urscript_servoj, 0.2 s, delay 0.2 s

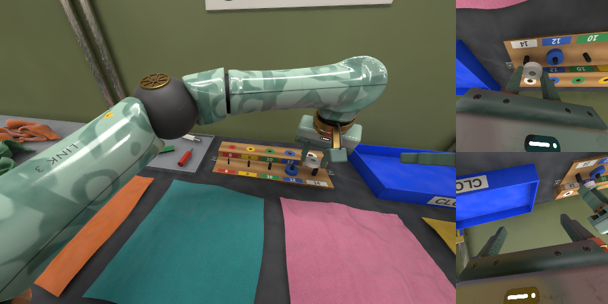R joints 136 73 -94 120 -116 60 -162, 645 -275 130, 74 34 -58, -37 93 8, 110. L joints 131 -3 -93 65 120 -100 89, 668 -76 63, 33 -6 -94, 18 98 0, 37. Torso joints 75. Base. Head 20 36. Camera 287 30 315, 76 28 -58, 34 -94 0
servoj([2.3717, 1.2826, -1.6380, 2.0863, -2.0256, 1.0423, -2.8236]) # right
rq_move(0) # right
servoj([2.2883, -0.0590, -1.6226, 1.1355, 2.0982, -1.7374, 1.5545]) # left
rq_move(170) # left
set_torso([0.075])
set_base([0.000, 0.000, 0.0000])
set_head([0.3507, 0.6221])

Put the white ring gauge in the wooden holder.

servoj([2.3714, 1.2829, -1.6378, 2.0865, -2.0249, 1.0414, -2.8240]) # right
servoj([2.2774, -0.1134, -1.6214, 1.0750, 2.0846, -1.7302, 1.5459]) # left
rq_move(254) # left
